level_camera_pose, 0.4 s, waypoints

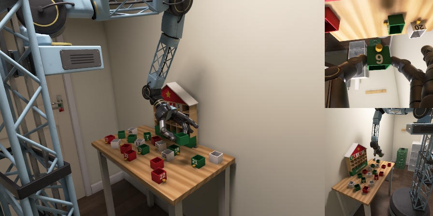R 54 384 934, 45 74 -51, 82 -12 56, 45, tips 0 -36 176, 30 97 175, 0 33 178, -30 97 176. Camera 562, -2 25 97, 100 7 0
R514596484545574449582488556045t500500500i500500500m500500500r500500500

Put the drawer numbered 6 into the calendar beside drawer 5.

R512589495568571483536488593030t500512497i500498501m500484496
